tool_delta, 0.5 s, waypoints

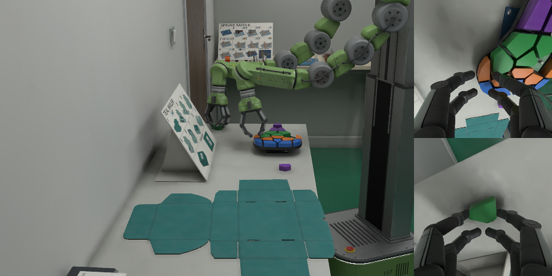R 16 743 2270, -10 97 -20, 89 0 -46, 45, tips 18 -30 146, 18 30 146, -18 11 141, -18 -11 141. L 173 689 1978, 16 96 -24, 98 -18 -6, 30, tips 18 23 147, 18 -22 147, -18 -18 146, -18 18 145. Base. Camera 769, -1 34 94, 100 3 0

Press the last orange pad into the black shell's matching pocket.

R492498463504500516485t500517496i500478494m500498499r500502500 L498508496519500495491t500501500i500509500m500508501r500494501 B500500500
